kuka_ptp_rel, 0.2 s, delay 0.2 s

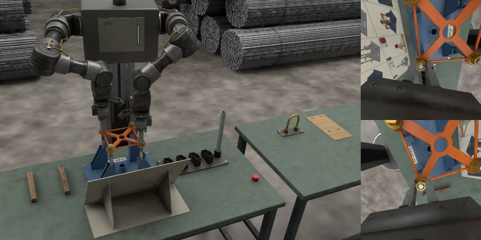R joints 90 14 -114 121 -70 -12 101, 384 -118 238, 0 -1 -100, 100 7 0, 23. L joints 100 -2 -129 92 -50 8 -95, 496 41 237, 0 0 -100, -99 15 0, 23. Torso joints 916. Base. Camera 1871 -168 1230, -81 23 -54, 23 97 7

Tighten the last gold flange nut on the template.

R: PTP_REL {A1 1.23, A2 -0.76, A3 -1.51, A4 0.05, A5 1.41, A6 0.38, A7 24.07}
R: GRIP(34.4)
L: PTP_REL {A1 1.91, A2 -1.55, A3 -3.50, A4 0.25, A5 3.75, A6 1.91, A7 -21.75}
L: GRIP(34.4)
SET_torso({t1 -1.3})
